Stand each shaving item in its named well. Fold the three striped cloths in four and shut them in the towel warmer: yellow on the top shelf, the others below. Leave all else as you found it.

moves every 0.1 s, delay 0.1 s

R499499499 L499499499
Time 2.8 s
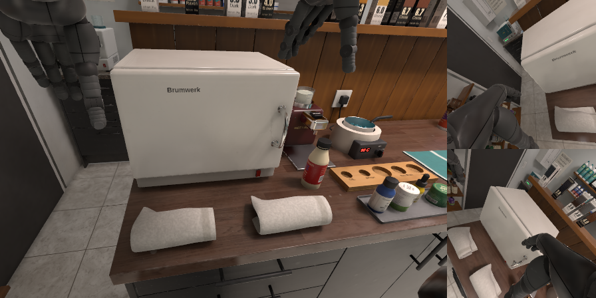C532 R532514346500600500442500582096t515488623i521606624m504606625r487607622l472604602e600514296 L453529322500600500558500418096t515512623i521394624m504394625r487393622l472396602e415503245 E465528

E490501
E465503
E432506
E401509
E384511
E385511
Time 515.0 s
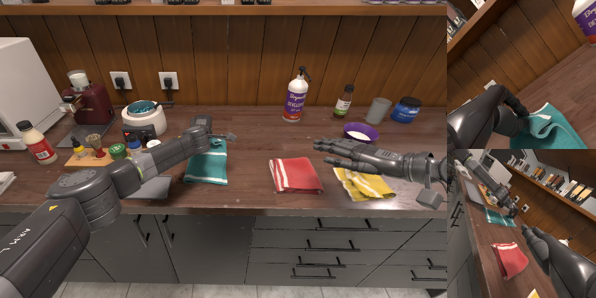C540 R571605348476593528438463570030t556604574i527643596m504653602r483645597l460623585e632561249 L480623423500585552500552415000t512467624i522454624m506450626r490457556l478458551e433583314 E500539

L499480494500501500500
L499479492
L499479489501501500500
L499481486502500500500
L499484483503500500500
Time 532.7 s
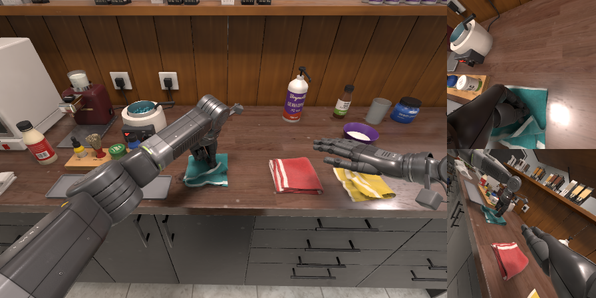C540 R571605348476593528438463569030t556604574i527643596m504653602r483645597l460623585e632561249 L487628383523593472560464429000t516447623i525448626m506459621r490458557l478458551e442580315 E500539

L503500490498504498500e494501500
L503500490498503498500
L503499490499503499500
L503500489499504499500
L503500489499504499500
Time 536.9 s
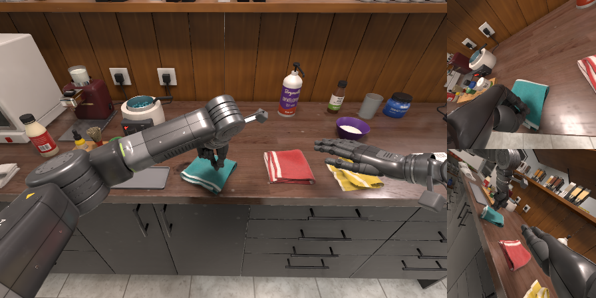C540 R572605346476593528438463569030t556604574i527643596m504653602r483645597l460623585e632561250 L492613366507599486540485410000t516450620i527449626m505461620r490459561l478460555e428574317 E500539

Li500499500 B463488498
B479493499
hold
hold
hold
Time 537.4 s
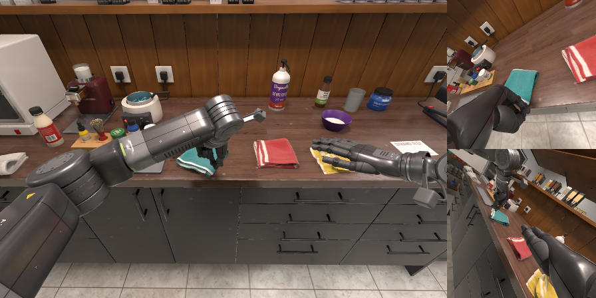C539 R571605349475593528438463569030t556604574i527643596m504653602r483645597l460623585e631561252 L491613369506599486540485410000t516450619i527448626m505460621r490459560l478460555e428574318 E500539

Lm498491505
hold
hold
hold
Li499501500
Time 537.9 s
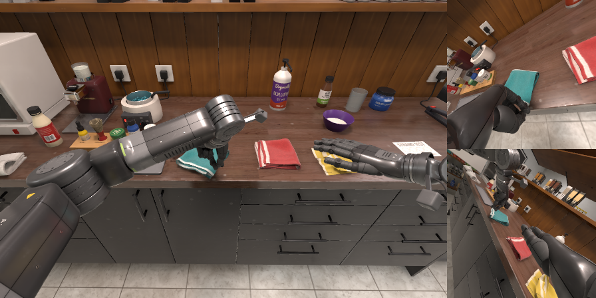C539 R571605348476593528438463569030t556604574i527643596m504653602r483645597l460623585e632561250 L492612368506599486540485410000t515451620i527448626m504455623r490459560l478460555e428574317 E500539

hold
hold
R496500500 L498499497502501500500t497506502i500501500
R493501501 L498499495504501501500t496519505i502489503m500484506r500501501
R489503503 L496500495506502502500t496541505i502464502m499462507r500501503l500500502
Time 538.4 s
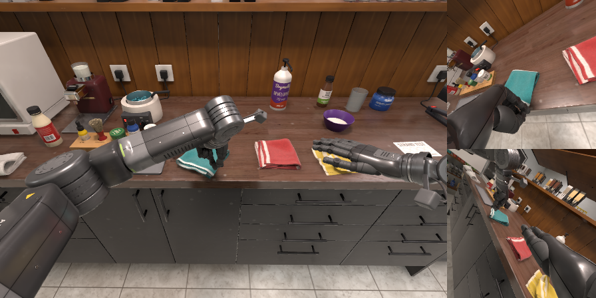C540 R571605348475593528438463569030t556604574i527643596m504653602r483645597l460623585e632561250 L492613367506599488539486409000t515452620i527448626m503454624r490459561l478460555e428574316 E500539

R487503505 L495500494507502502500t496554501i500451498m499446501r500501505
R485504506 L494500493508503502500t500545497i499463497m500461498
R484505506 L494500492509503502500t502526496i498475494m502476495l500500502
R483505506 L494501492510503503500i498488496r500500501
R483505506 L494501492510503503500t502502500
